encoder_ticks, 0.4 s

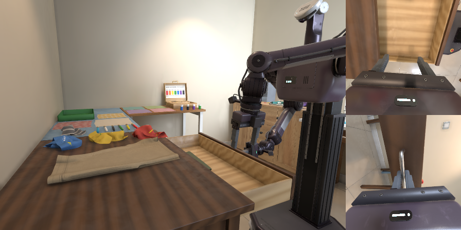R joints -44 -7 -9 95 4 31 81, 356 -137 41, 99 0 -14, 14 0 99, 10. L joints 98 25 -109 71 -72 17 47, 586 135 228, 0 -14 -99, -100 0 0, 81. Torso joints 671. Base. Camera 1092 659 451, -38 -91 -17, -92 39 0
1547,1971,1942,3131,2098,2401,2972,10,3164,2337,810,2860,1232,2241,2587,81,671,0,0,2048

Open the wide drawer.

1473,1976,1933,3145,2095,2459,2970,0,3164,2339,811,2864,1232,2240,2589,81,671,0,0,2048
